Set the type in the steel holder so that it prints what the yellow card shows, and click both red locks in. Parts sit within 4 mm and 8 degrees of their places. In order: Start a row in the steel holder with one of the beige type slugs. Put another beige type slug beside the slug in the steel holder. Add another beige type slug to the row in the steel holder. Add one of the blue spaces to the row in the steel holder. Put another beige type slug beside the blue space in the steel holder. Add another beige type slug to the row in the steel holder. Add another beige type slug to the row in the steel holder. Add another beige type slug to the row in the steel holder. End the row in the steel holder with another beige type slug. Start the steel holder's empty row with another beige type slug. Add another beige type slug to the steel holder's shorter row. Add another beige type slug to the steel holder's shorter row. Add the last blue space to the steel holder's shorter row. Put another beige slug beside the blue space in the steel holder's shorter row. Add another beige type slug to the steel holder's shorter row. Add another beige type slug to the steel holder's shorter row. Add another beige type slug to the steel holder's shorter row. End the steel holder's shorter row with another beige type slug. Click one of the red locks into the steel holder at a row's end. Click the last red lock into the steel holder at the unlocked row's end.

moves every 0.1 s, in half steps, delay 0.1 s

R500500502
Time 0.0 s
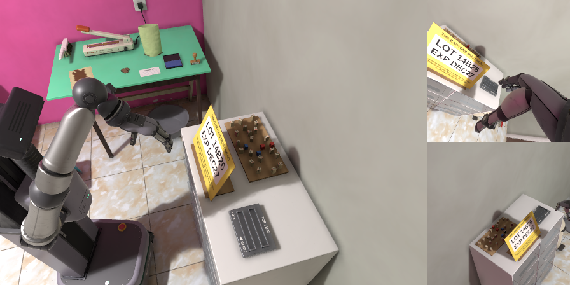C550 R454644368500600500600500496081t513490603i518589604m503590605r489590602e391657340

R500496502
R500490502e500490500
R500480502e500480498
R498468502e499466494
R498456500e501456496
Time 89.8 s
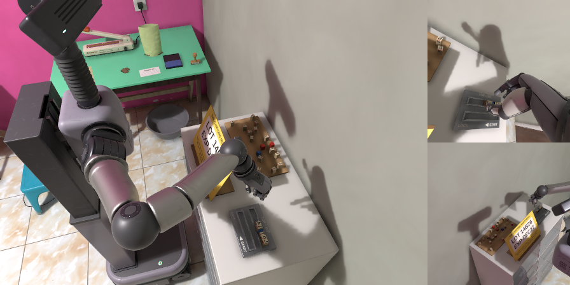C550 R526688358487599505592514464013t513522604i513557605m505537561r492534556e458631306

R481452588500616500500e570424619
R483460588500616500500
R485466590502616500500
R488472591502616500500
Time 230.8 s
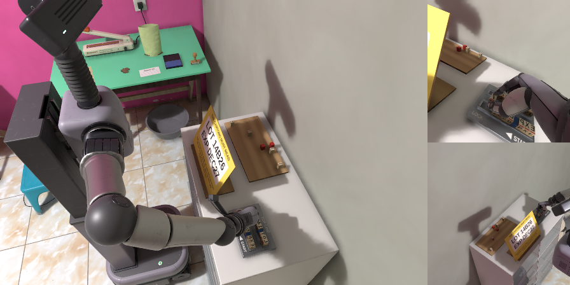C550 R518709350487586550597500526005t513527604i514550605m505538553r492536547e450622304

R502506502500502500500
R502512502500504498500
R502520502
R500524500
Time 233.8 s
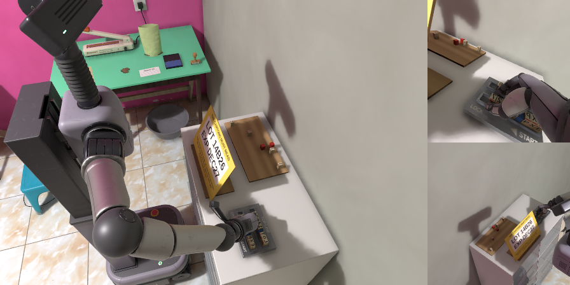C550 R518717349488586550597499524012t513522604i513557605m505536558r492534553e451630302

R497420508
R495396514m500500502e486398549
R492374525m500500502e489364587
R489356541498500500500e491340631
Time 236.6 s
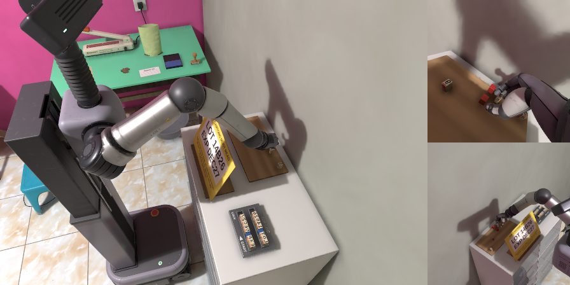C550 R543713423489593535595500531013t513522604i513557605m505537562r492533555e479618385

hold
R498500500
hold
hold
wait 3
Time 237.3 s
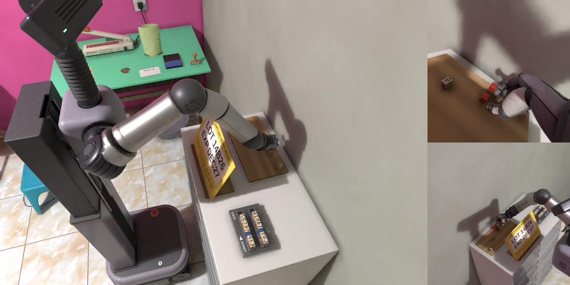C550 R543714423488593535595500531013t513522604i513557605m505537562r492533555e479619385

R496498500
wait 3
R499502508
R500506518500498500500
R500510524
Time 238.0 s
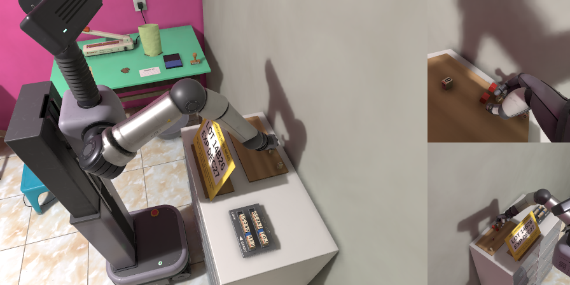C550 R543714423488593536595500531013t513522604i513557605m505537562r492533555e479619385

R500514526
R500516520
R499516512
R499516506
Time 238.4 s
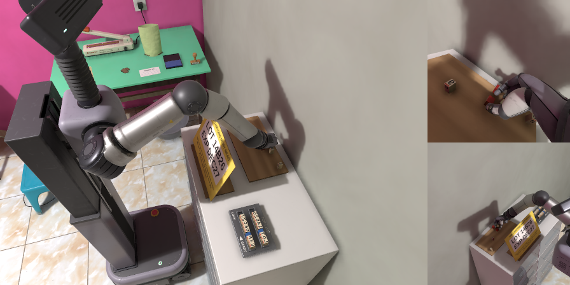C550 R543717427488593535595500532013t513522604i513557605m505537562r492533555e480621387

R498516502
R498514500
R498510500t500504500i500496500
Rt500505500i500495500
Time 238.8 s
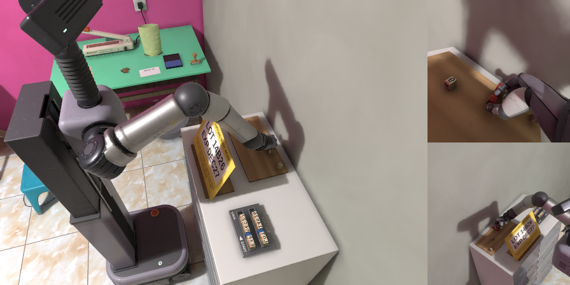C550 R543720427488593535595500531013t513522604i513557605m505537562r492533555e481624387

Ri500495500
Rt500504500i501495500
Rt500504500i501495500
Rt500501499i500497499
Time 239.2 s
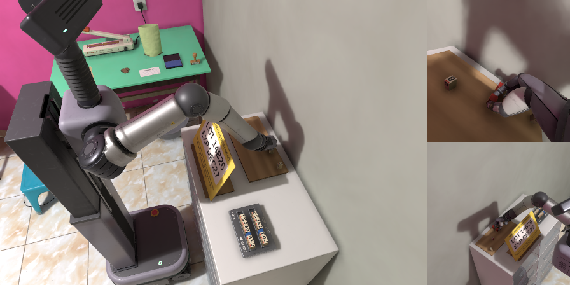C550 R543720427488593535595500531006t513526605i513553606m505537562r492533555e481624387

Rt501506498i501494498m500500499r500501499
Rt501510496i501490496m500500497r500500497
R498496502t501510497
R498488502t501510497m500500497r500500498
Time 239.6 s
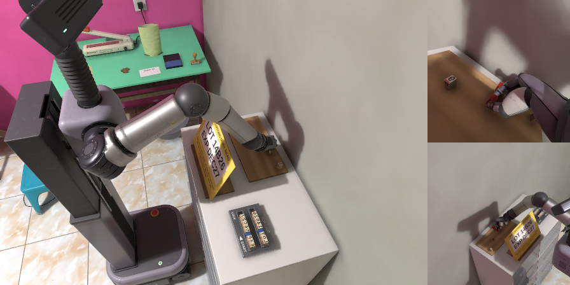C550 R543720427488593535595500531004t513527604i513551605m505537560r492534553e481624387

R498478502m500500497r500500498
R498462500r500500498
R496444496m500500497r500500498
R492422479
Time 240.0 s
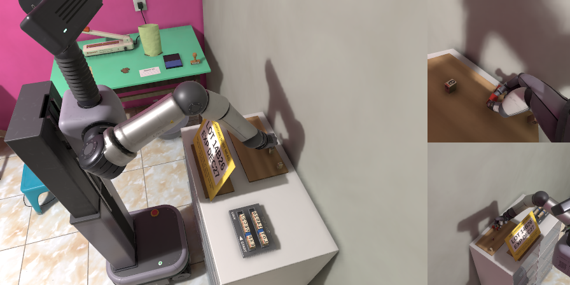C550 R543717427488593535595500532004t513527604i513551605m505537557r492534551e480622387

R488408455m500500498r500500498
R479410415500502500500m500500498e460420455
R470422382500502500500e461422439
R462442357500504500500m500500498r500501499e466432425
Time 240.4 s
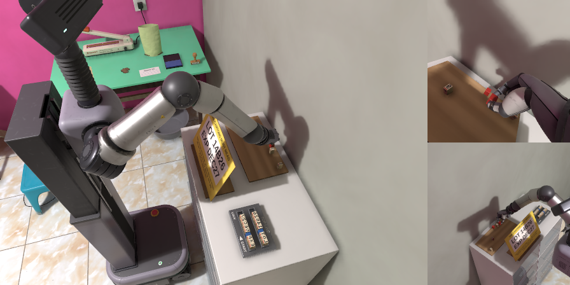C550 R542703419489593535595500531005t513527604i513551605m506537555r492534549e476612382

R459460345500504500500e471444414
R458478339e476458412
R458492339500504502500e480472411
R458506339500504502500m500501499r500501499e488486411
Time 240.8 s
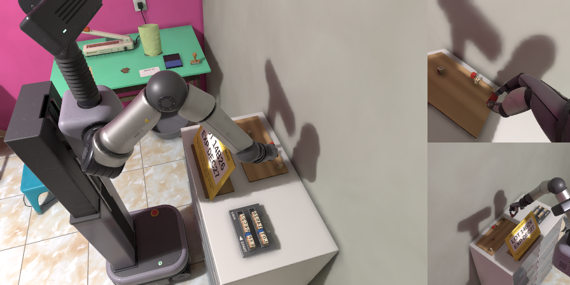C550 R536697393490593536596499529004t513527604i513551605m506537553r492535548e470602369

R459518343500504502500e493498412
R462530357500504500500e501508418
R468538378
R474542408
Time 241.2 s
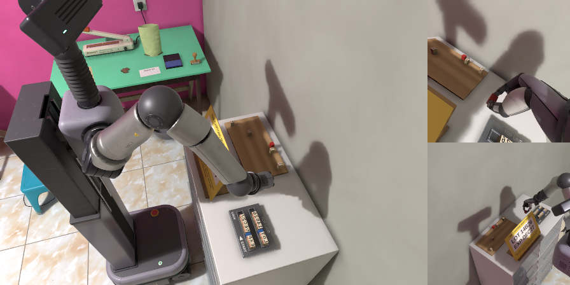C550 R530700368490593537596500526005t513527604i513551605m506538553r492536547e469600355

R481544435498502500500
R487540459
R492532477
R497524488
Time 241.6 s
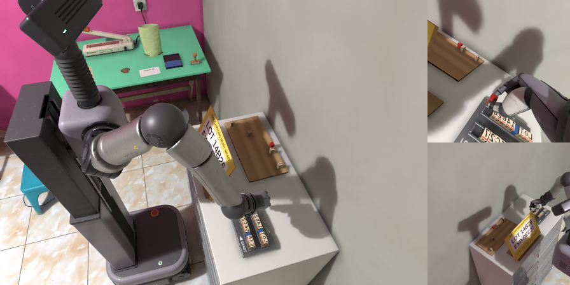C550 R527707357491593536597500526005t513527604i513551605m506538553r492536547e471605345

R498516496
R500510500
hold
R498502502
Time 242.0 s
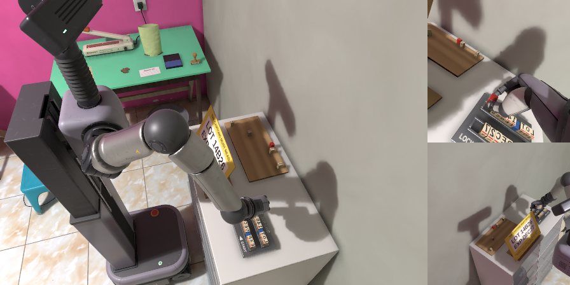C550 R527709356491593536597500525005t513527604i513551605m506538553r492536547e472606344

hold
hold
R500506502
R500512500
R502518500
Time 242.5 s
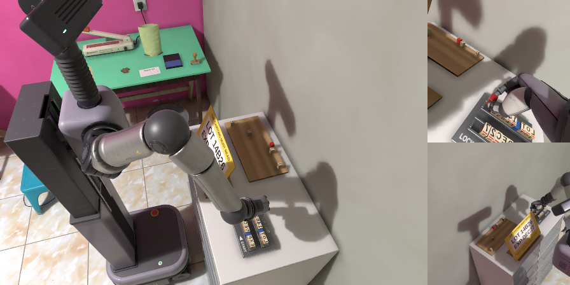C550 R527710356491593536597500525005t513527604i513551605m506538553r492536547e473607344

R500520500
R500520500502500500500
R500518500
R500512498
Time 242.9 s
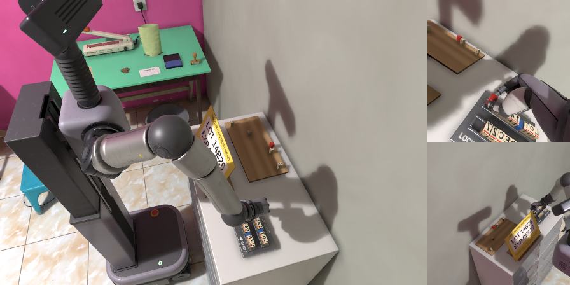C550 R527713356490593536597500525005t513527604i513551605m506538553r492536547e474609342

R500510498
R500508498
R498508500
R498508500
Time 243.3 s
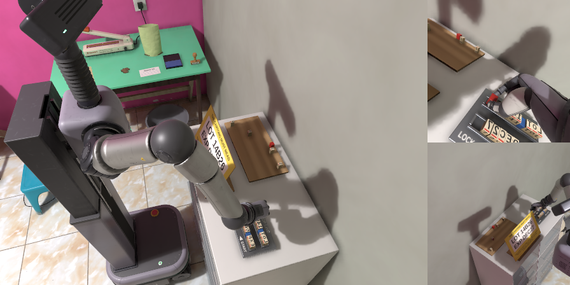C550 R527716356490592537597500526005t513527604i513551605m506538553r492536547e475611341

R498510500
R498508500
R500508500
hold
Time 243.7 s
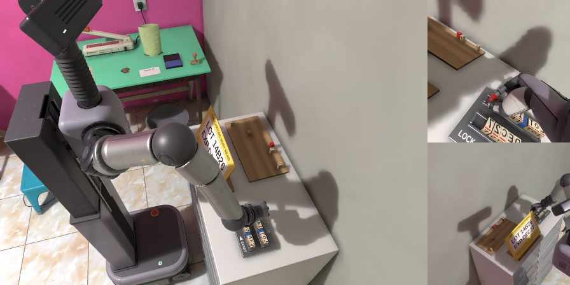C550 R527717356490592537597500526005t513527604i513551605m506538553r492536547e476613341

R498504502
hold
hold
hold
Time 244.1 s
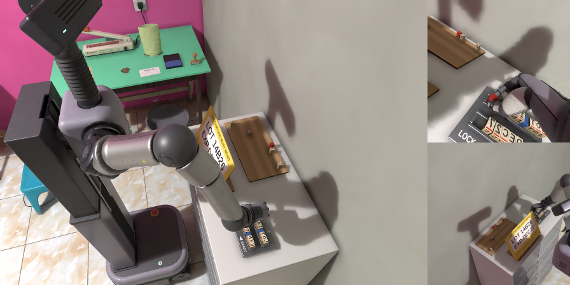C550 R527718356491592537597500526005t513527604i513551605m506538553r492536547e476613340

Rt501514496i502487496m500499501
Rt503526488i505475488m500499502r500500501
R500504502t505538477i508464476e505504508
R500508502t505539476i509462474m499500500
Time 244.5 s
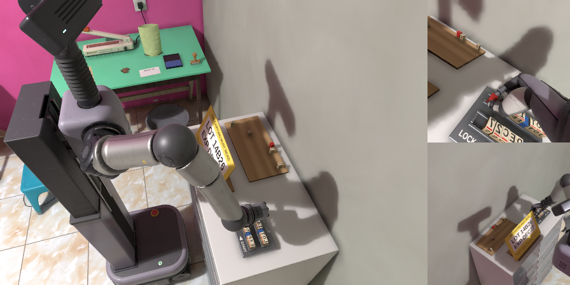C550 R527718356491592537597500526004t513528604i513551605m506537553r492536547e476613340

R500512502m500500499r500501499
R500514502i509462473
R500516500
R500518500
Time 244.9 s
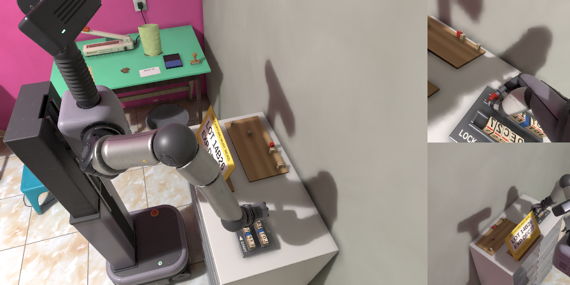C550 R527718356491592537597499526002t514529603i513551605m505537553r492536547e477614341

R500520502
R500520502498500502500
hold
hold
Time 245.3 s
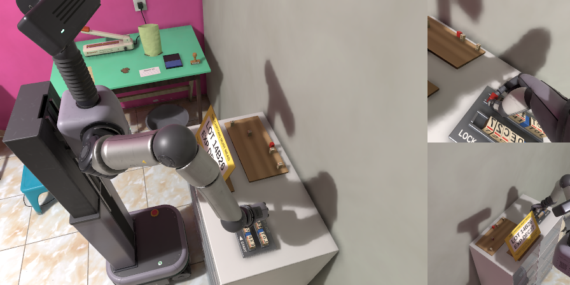C550 R527719356492592537597498526002t514529604i513551605m506537553r492537547e477614341

R500512502
R500506502
R500500502
R500496502
R500494502
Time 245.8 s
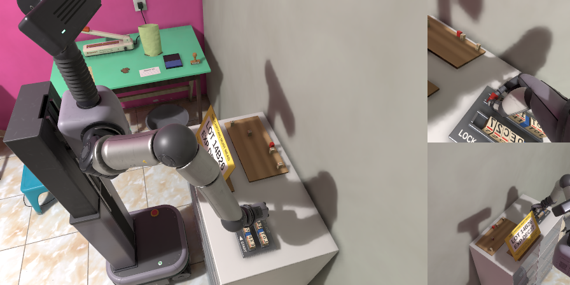C550 R527718356491592537597499526002t514529604i513551605m506537553r492537547e477614341

R500492502
hold
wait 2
R500496500
R500498500t504531484i507469482
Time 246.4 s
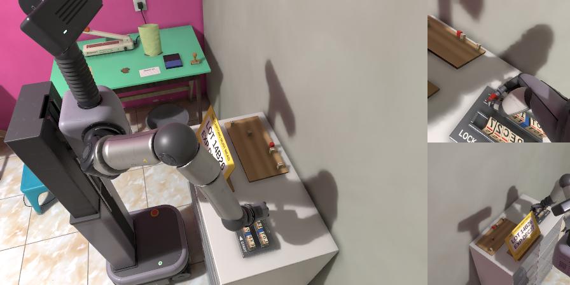C550 R527718356490593537597500526002t514529604i513550605m506537553r492537547e477613341

Rt501511496i502488496
Rt500499500i500501500
Rt500498500i500502500
Rt500498500i500504500
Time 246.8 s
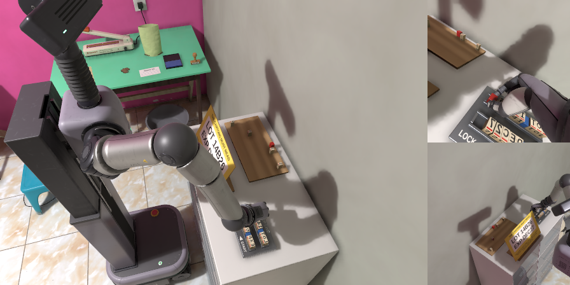C550 R527718356490592537597500526006t514526604i513552605m506537553r492537547e477613341

R498500502t500497500i500504500
R498500502t499495500i499505500m500501503r500498504
Rt499496500i500503500m500500505r500497505
R498498502t499498500i500501500r500498505
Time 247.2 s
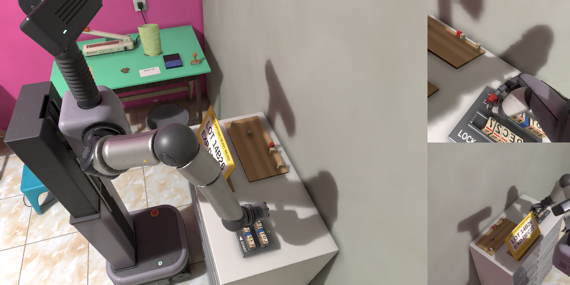C550 R527718356491592537597500526012t513522604i513556605m506538554r492535549e477613341

R498492502m500500504r500499505
R498482502
R498472502r500500503
R498466502m500500502
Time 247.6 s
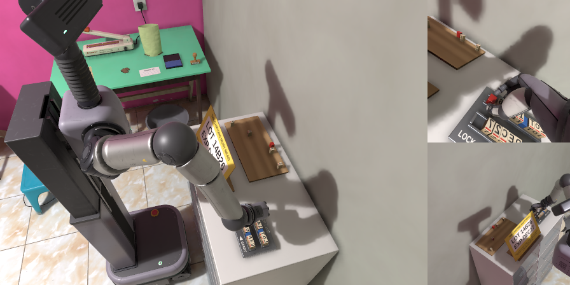C550 R527717356490593537597500526013t513521604i513557605m506537559r492534554e476613341

R498470502
R498476502
Rm499500501
hold
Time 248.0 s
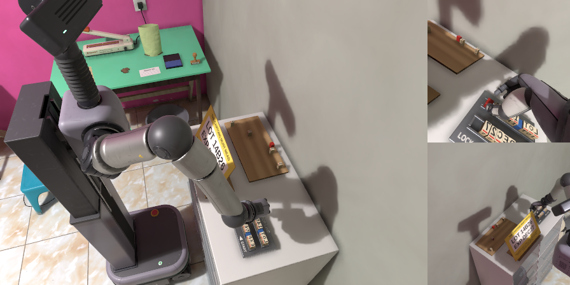C550 R527712356491593537597500526013t513521604i513557605m506537561r492534555e474609343

Rm500500501
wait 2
Rm500499501e508500521
Re518504553
Re527510580
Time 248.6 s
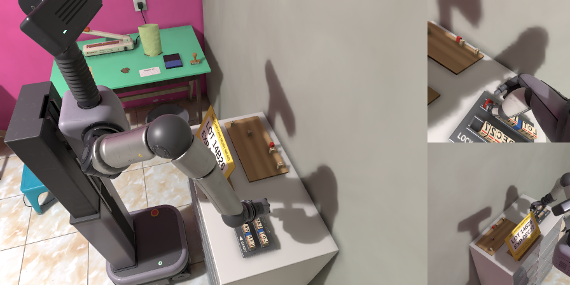C550 R527712356490592537597500526013t513521604i513557605m506537562r492534555e474609343

Re530518596
Re530526600
Re528534600
Re524538592
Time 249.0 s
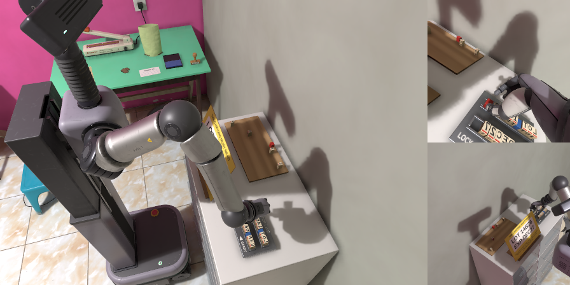C550 R527712356490592537597500526013t513521604i513557605m505536562r492534555e478611357

hold
hold
hold
hold
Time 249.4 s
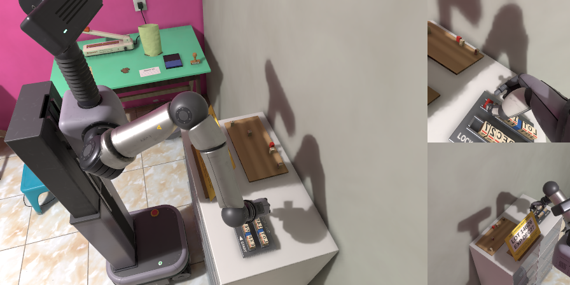C550 R527712356490592537597500526013t513521604i513557605m505536562r492534555e481616369

R498498500
hold
Rt500501500
R498488504498498500500t500505499i500496499
R501476508498496498500t500501500i500499500e491490515
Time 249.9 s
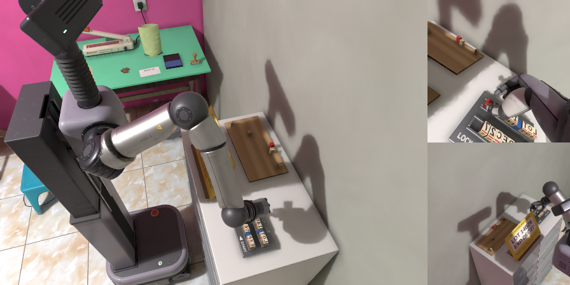C550 R527712356490592537597500526012t513522604i513557605m505536562r492534555e481616369

R506462524494486497500t501507499i501494499m500500499r500500499e484482529
R512452541490476497500t501514496i502486496m500500498r500500498e480480544
R522448568481460494500t500498501i500502501m500501500r500500501
R530450592477446488500m500500501r500500501
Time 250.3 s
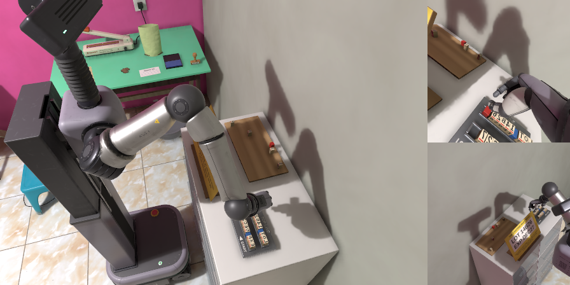C550 R529706359489594532594500534000t513531602i514547603m505536561r492534554e479613373

R536458615472430482500i498509502e473490564
R541466633470420478500e476490550
R544474643470412472500e483492532
R544484647471410466500i500501500e492498519
